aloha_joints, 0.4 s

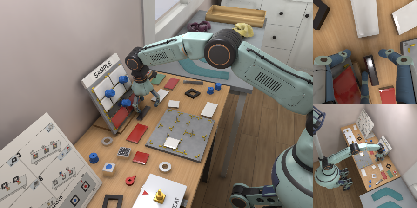R joints 5 50 54 -9 66 -137, 623 -98 23, -4 -15 -99, -71 70 -8, 75, tips 0 -46 146, 40 23 146, -40 23 147. Torso joints 172. Base. Camera 213 735 732, 31 -73 -61, -92 -39 -1
[0.092, 0.874, 0.951, -0.150, 1.160, -2.389, 0.53, 0.000, -0.046, 0.146, 0.040, 0.023, 0.146, -0.040, 0.023, 0.147, 0.172, 0.000, 0.000, 0.000]

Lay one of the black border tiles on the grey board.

[0.095, 0.806, 1.090, -0.154, 1.089, -2.380, 0.53, 0.000, -0.046, 0.146, 0.039, 0.022, 0.146, -0.039, 0.023, 0.147, 0.172, 0.000, 0.000, 0.000]
